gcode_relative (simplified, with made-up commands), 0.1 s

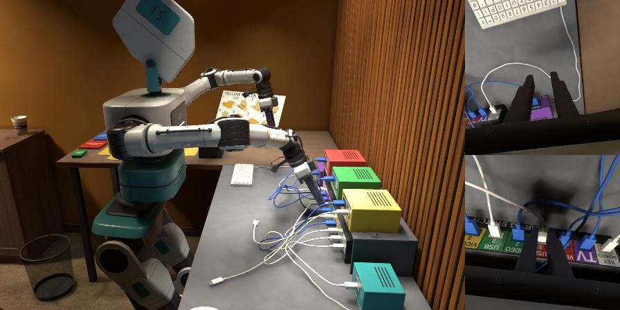R 634 -17 52, 50 0 -87, -1 100 0, 16. L 466 340 189, 21 -2 -98, 9 100 0, 30. Base. Camera 454 -1187 634, -10 94 -33, 99 10 -2

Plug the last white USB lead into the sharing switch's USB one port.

T1 G91 G1 X0.0 Y0.0 Z0.0 A0.0 B0.0 C0.0 S0.0
